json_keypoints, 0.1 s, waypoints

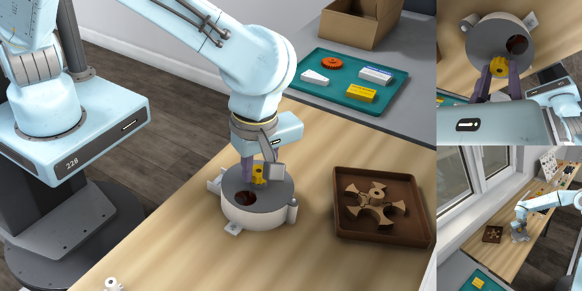R 624 -2 77, 0 -1 -100, -47 -88 1, 30. Camera 857 -409 518, -45 62 -64, 81 59 0
{"arm": {"points": [623.9, -0.7, 197.1, 635.9, 20.4, 76.9, 612.2, -23.5, 77.2]}}

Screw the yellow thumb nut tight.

{"arm": {"points": [617.4, 6.9, 197.0, 636.2, 12.1, 76.9, 597.7, 0.4, 77.1]}}
